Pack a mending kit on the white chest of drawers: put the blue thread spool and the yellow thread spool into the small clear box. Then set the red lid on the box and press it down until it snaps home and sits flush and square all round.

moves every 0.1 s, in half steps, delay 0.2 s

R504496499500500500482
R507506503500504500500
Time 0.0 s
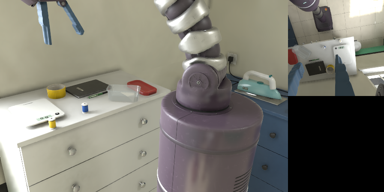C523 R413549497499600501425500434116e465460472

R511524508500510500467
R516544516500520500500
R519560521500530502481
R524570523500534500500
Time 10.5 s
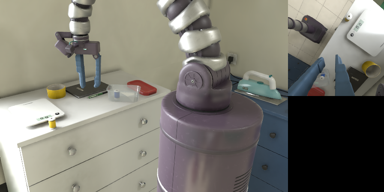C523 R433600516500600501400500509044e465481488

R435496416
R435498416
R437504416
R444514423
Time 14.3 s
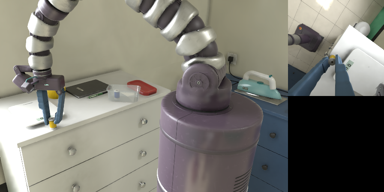C523 R407624483500600500400500509024e443500468

hold
hold
R502472500
R502444500
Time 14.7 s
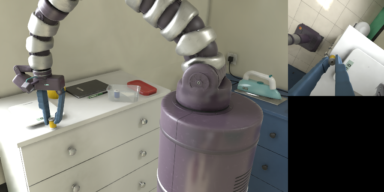C523 R408624483500600500400500509023e443500468

R504418501
R509408507
R524408525
R543422542
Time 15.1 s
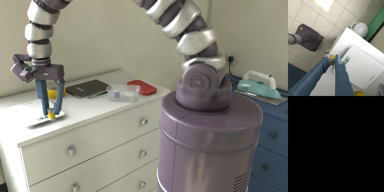C523 R408608483499600501400499509023e448489467

R559450558
R571474572
R576492578
R576496578
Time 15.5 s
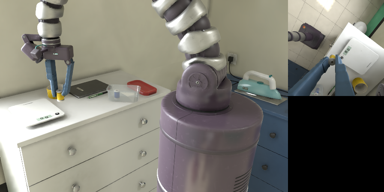C523 R420597495499600500400499509023e459479475

R574496576
R576498576
R578498576
R575496574
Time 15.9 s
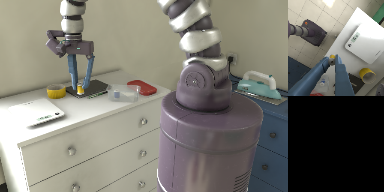C523 R436597511499600500400499509023e470477488

R576496576
R576498578
R576498578502500500500
R576498576
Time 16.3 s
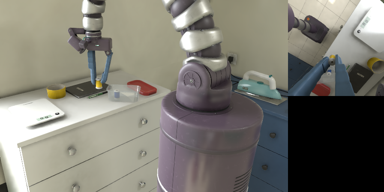C523 R452597527499600499400499509023e483476500

R575498574
R573500574
R571510574502500498500
R564522565
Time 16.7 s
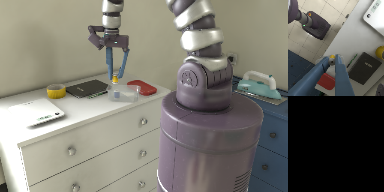C523 R469597544499600499400499509023e496477512

R545534542
R523538519
R507524505
hold
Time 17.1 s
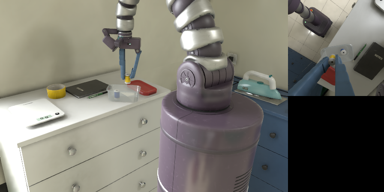C523 R478604554499600499400499509023e502483520

hold
hold
R502498498
R499498496
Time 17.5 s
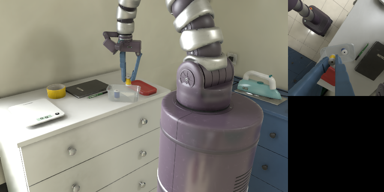C523 R479605554500600500400500509023e502484520

hold
R499498496
hold
hold
hold
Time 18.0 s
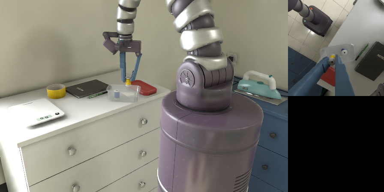C523 R478605554500600500400500509023e501484520

R499522496
R499548496
R500562498
R502560498
R503550495
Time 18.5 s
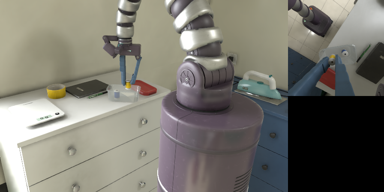C523 R478613554500600500400500509023e499490523

R502534498
R502512498
hold
R500498498
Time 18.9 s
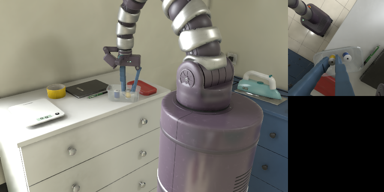C523 R478623554500600500400500509023e498496525

hold
R500498498500500500510
hold
hold
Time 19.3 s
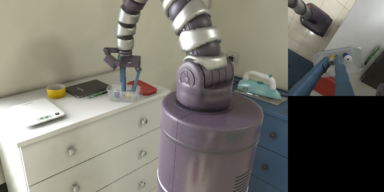C523 R478623554500600500400500509024e498496526

hold
R500492498
R498474498
R498452500500498500518
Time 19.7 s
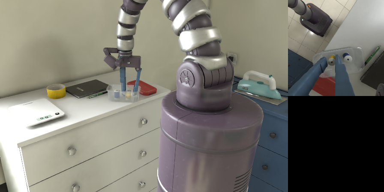C523 R478623554500600500400500509034e498496525

R501432508500490502500
R505426518499478504540
R513442536497462505540
R522464555497448505540
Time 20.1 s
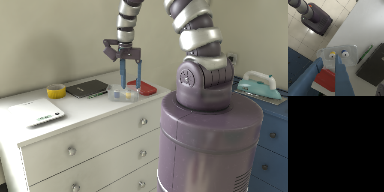C523 R478610556498600501400498501068e502487523

R528484571497442507523
R530500570497444507500
R529516562499444506500
R524526553501444506500
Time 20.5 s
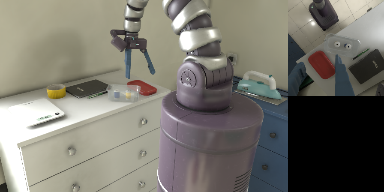C523 R484605570493600495408492461111e510492531

R515536534501460504500
R506534515502478502500
R502522502504490499500
R502504500
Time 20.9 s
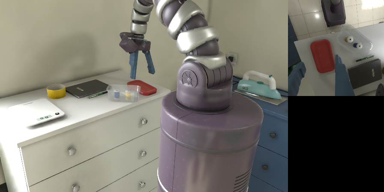C523 R488611578491599491424488437111e510500537

R502496498
hold
hold
hold
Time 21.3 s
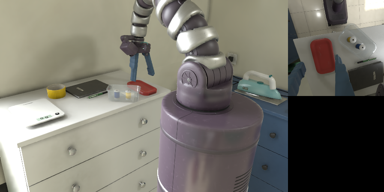C523 R488613578491599493425489434111e510502538

R499496496
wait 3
R499514496
R501534494
R501548496
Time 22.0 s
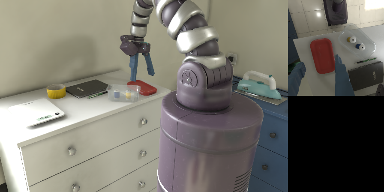C523 R488614578492599493425489434111e510502538

R499550496
R500542498
R502532498
R504518499
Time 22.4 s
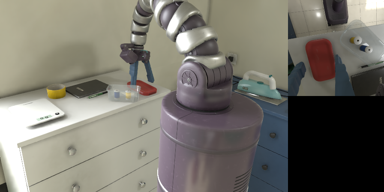C523 R488626578492599492425489434111e508510540

R504506499
R504500499
hold
hold
